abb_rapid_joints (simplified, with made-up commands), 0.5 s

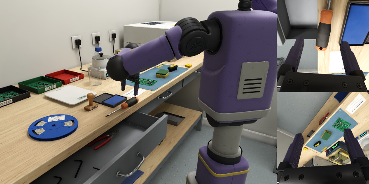R joints 151 -17 -145 29 -6 115 -144, 326 33 627, 1 0 -100, 0 100 0, 68. L joints 24 62 -26 108 61 -97 -22, 312 302 237, 2 8 -100, 76 64 6, 62. Torso joints 472. Camera -594 454 603, 91 -19 -38, -20 -98 1
T_ROB_R: MoveAbsJ [151.1,-17.2,-145.3,29.2,-5.8,115.2,-144.5], v10, fine, tool0;
T_ROB_R: g_MoveTo 68.0;
T_ROB_L: MoveAbsJ [24.3,62.2,-25.9,107.9,60.5,-97.3,-22.4], v10, fine, tool0;
T_ROB_L: g_MoveTo 61.5;
Set_torso [472.1];

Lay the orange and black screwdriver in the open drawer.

T_ROB_R: MoveAbsJ [151.1,-17.2,-145.3,29.3,-5.8,115.2,-144.5], v10, fine, tool0;
T_ROB_L: MoveAbsJ [25.7,61.2,-25.1,103.1,63.1,-95.7,-27.3], v40, fine, tool0;
